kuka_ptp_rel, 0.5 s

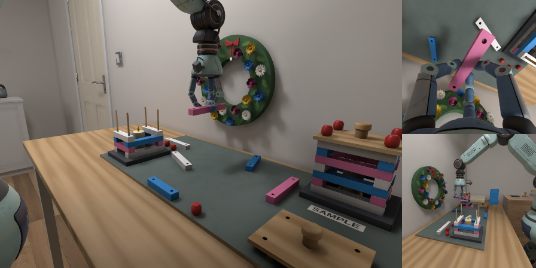R joints 5 27 87 0 57 -93, 535 -43 191, 1 -1 -100, 3 100 -1, 23, tips 0 -24 146, 15 9 145, -13 9 145. Torso joints 268. Base. Camera 53 -525 283, 67 70 -25, 73 -69 1

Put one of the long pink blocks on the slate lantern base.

PTP_REL {A1 -11.18, A2 -9.50, A3 14.89, A4 -1.58, A5 -5.32, A6 10.71}
GRIP(7.0)
SET_index({index_x -2.0, index_y 0.9, index_z -0.5})
SET_middle({middle_x 1.5, middle_y 1.0, middle_z 0.0})
